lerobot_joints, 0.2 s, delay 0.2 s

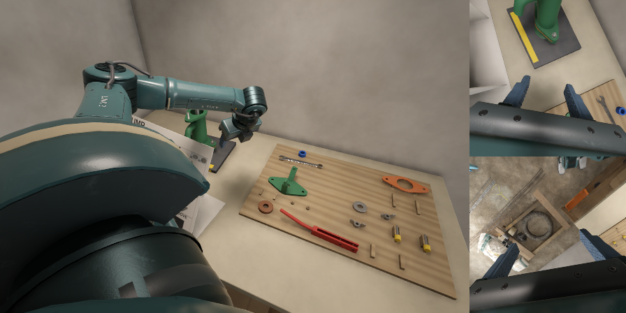R joints -4 119 19 109 122 -93 26, 357 -382 428, 0 0 -100, 0 100 0, 110. L joints 77 79 -92 96 -124 84 108, 421 560 180, 5 50 -86, 100 -10 0, 62. Torso joints 479. Base. Head 54 40. Camera 79 69 617, 45 62 -64, 81 -58 0
{"right_j1.pos": -4.2, "right_j2.pos": 119.0, "right_j3.pos": 19.5, "right_j4.pos": 108.7, "right_j5.pos": 122.0, "right_j6.pos": -93.2, "right_j7.pos": 25.7, "right_grip.pos": 100, "left_j1.pos": 76.8, "left_j2.pos": 78.6, "left_j3.pos": -91.8, "left_j4.pos": 96.4, "left_j5.pos": -123.8, "left_j6.pos": 84.0, "left_j7.pos": 108.1, "left_grip.pos": 56, "t1.pos": 479.5, "forward.pos": 0.0, "left.pos": 0.0, "turn_left.pos": 0.0, "pan.pos": 54.4, "tilt.pos": 40.1}

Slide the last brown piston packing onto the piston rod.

{"right_j1.pos": -4.1, "right_j2.pos": 119.0, "right_j3.pos": 19.5, "right_j4.pos": 108.6, "right_j5.pos": 122.1, "right_j6.pos": -93.3, "right_j7.pos": 25.7, "right_grip.pos": 100, "left_j1.pos": 70.2, "left_j2.pos": 68.9, "left_j3.pos": -95.8, "left_j4.pos": 104.0, "left_j5.pos": -131.0, "left_j6.pos": 82.8, "left_j7.pos": 121.2, "left_grip.pos": 57, "t1.pos": 478.5, "forward.pos": 0.0, "left.pos": 0.0, "turn_left.pos": 0.0, "pan.pos": 54.3, "tilt.pos": 40.1}
